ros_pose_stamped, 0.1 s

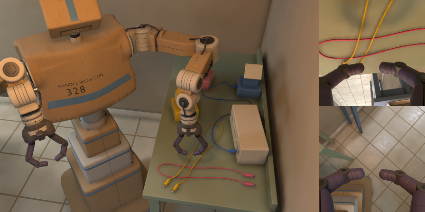R 402 -246 263, 45 1 -90, -2 -100 -2, 22, tips 0 -19 130, 0 19 130. L 489 226 84, 32 -12 -94, 62 77 11, 22, tips 0 19 130, 0 -19 131. Base. Camera 1087 -243 1056, -64 36 -68, 51 86 -2
right_pose: {position: {x: 0.4022, y: -0.2459, z: 0.2630}, orientation: {x: -0.973, y: 0.010, z: -0.229, w: 0.007}}
right_gripper: {position: 0.0217}
right_thumb: {thumb_x: 0.0000, thumb_y: -0.0195, thumb_z: 0.1301}
right_index: {index_x: 0.0000, index_y: 0.0188, index_z: 0.1302}
left_pose: {position: {x: 0.4889, y: 0.2256, z: 0.0835}, orientation: {x: 0.337, y: 0.925, z: -0.002, w: 0.174}}
left_gripper: {position: 0.0220}
left_thumb: {thumb_x: 0.0000, thumb_y: 0.0194, thumb_z: 0.1300}
left_index: {index_x: 0.0000, index_y: -0.0193, index_z: 0.1307}
base: {forward: 0.0000, left: 0.0000, turn_left: 0.000}

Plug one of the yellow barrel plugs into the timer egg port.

right_pose: {position: {x: 0.4022, y: -0.2464, z: 0.2630}, orientation: {x: -0.974, y: 0.010, z: -0.228, w: 0.008}}
right_gripper: {position: 0.0216}
right_thumb: {thumb_x: 0.0000, thumb_y: -0.0196, thumb_z: 0.1302}
right_index: {index_x: 0.0000, index_y: 0.0190, index_z: 0.1303}
left_pose: {position: {x: 0.4961, y: 0.1718, z: 0.0819}, orientation: {x: 0.443, y: 0.889, z: 0.030, w: 0.109}}
left_gripper: {position: 0.0221}
left_thumb: {thumb_x: 0.0000, thumb_y: 0.0202, thumb_z: 0.1292}
left_index: {index_x: 0.0000, index_y: -0.0192, index_z: 0.1308}
